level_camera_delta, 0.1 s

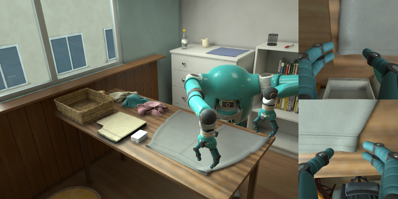R 224 736 926, 0 100 0, 73 0 -68, 55, tips 0 -37 145, 12 36 147, -12 36 147. L 597 744 1159, 0 100 1, -73 -1 68, 55, tips 0 37 146, 12 -35 146, -12 -35 146. Base. Camera 1557, -2 40 92, 100 6 0

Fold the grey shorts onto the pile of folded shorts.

R500523498500500500501t500500500i500500500m500500500 L501520500500500500501t500500500i500500500m500500500 B500500500
